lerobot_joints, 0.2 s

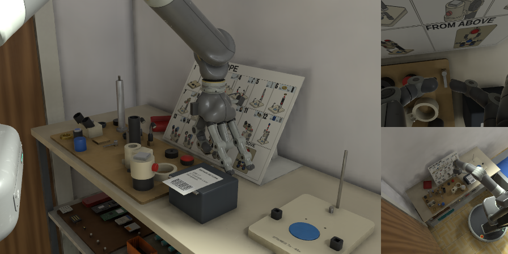R joints -44 52 -20 83 5 58 81, 609 315 59, 0 -2 -100, 18 -98 2, 19, tips 0 -24 157, 30 121 160, 0 19 159, -30 121 160. Torso joints 730. Base. Camera 225 -547 473, 33 88 -34, 94 -35 1
{"j1.pos": -43.8, "j2.pos": 51.7, "j3.pos": -20.5, "j4.pos": 83.2, "j5.pos": 4.8, "j6.pos": 57.6, "j7.pos": 81.2, "grip.pos": 13, "thumb_x.pos": 0.0, "thumb_y.pos": -23.7, "thumb_z.pos": 157.4, "index_x.pos": 30.3, "index_y.pos": 121.1, "index_z.pos": 160.3, "middle_x.pos": 0.0, "middle_y.pos": 18.8, "middle_z.pos": 159.1, "ring_x.pos": -30.3, "ring_y.pos": 121.1, "ring_z.pos": 160.3, "t1.pos": 730.1, "forward.pos": 0.0, "left.pos": 0.0, "turn_left.pos": 0.0}

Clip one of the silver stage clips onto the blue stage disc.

{"j1.pos": -43.8, "j2.pos": 51.6, "j3.pos": -20.4, "j4.pos": 83.5, "j5.pos": 4.9, "j6.pos": 57.2, "j7.pos": 81.0, "grip.pos": 14, "thumb_x.pos": 0.0, "thumb_y.pos": -23.8, "thumb_z.pos": 157.8, "index_x.pos": 30.3, "index_y.pos": 125.1, "index_z.pos": 156.2, "middle_x.pos": 0.0, "middle_y.pos": 21.3, "middle_z.pos": 160.0, "ring_x.pos": -30.3, "ring_y.pos": 125.1, "ring_z.pos": 156.3, "t1.pos": 730.1, "forward.pos": 0.0, "left.pos": 0.0, "turn_left.pos": 0.0}
